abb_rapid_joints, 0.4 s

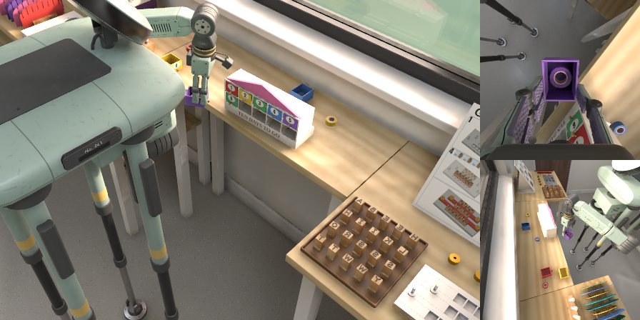R joints -90 107 57 135 55 103 3, 481 88 986, -4 6 -100, 83 55 1, 49. Torso joints 611. Base. Camera -265 -789 1862, 51 48 -71, 70 -71 2
MoveAbsJ [-89.6,107.0,57.0,135.1,54.9,103.4,3.0], vmax, fine, tool0;
g_MoveTo 48.6;
Set_torso [610.7];
Set_base [0.0,0.0,0.0];

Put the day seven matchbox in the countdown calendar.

MoveAbsJ [-83.5,106.3,52.7,139.9,53.6,102.8,38.4], vmax, fine, tool0;
g_MoveTo 44.1;
Set_torso [609.5];
Set_base [0.0,0.1,0.0];
